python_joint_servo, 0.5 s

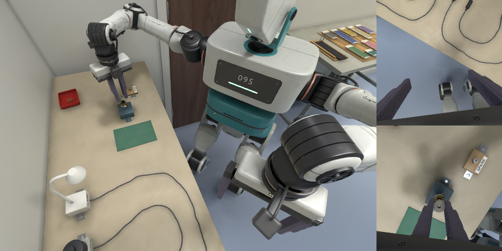R joints 66 99 -48 123 -77 103 -43, 294 -433 100, 0 0 -100, -94 33 0, 23. L joints 121 29 -98 80 -64 102 -128, 485 152 215, 0 0 -100, 0 -100 0, 128. Torso joints 258. Base. Camera 658 76 654, -54 -29 -79, -51 86 4
right.servo_j([1.149, 1.721, -0.843, 2.152, -1.345, 1.795, -0.752])
right.gripper.move(0.023)
left.servo_j([2.114, 0.498, -1.711, 1.401, -1.121, 1.772, -2.226])
left.gripper.move(0.128)
torso.move(0.258)
base.move(0.000, 0.000, 0.000)

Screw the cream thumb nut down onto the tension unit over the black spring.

right.servo_j([1.151, 1.729, -0.852, 2.158, -1.350, 1.781, 0.287])
right.gripper.move(0.000)
left.servo_j([2.113, 0.498, -1.712, 1.401, -1.122, 1.771, -2.226])
